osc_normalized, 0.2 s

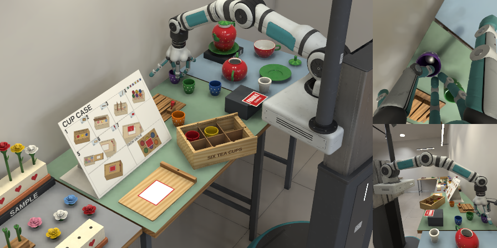R 799 2 56, 8 -2 -100, -98 17 -8, 13, tips 0 -15 147, 111 -36 131, 8 12 147, -9 12 147, -113 -37 129. Base. Camera -849 1550 1435, 58 -56 -59, -70 -71 -1

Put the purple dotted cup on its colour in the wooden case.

[0.000, -0.007, -0.013, 0.000, 0.000, 0.000, 0.97, 0.000, 0.025, 0.000, 0.000, 0.000, 0.000, -0.012, -0.019, 0.000, 0.012, -0.012, 0.000, 0.000, 0.000, 0.000, 0.000, 0.000, 0.000]
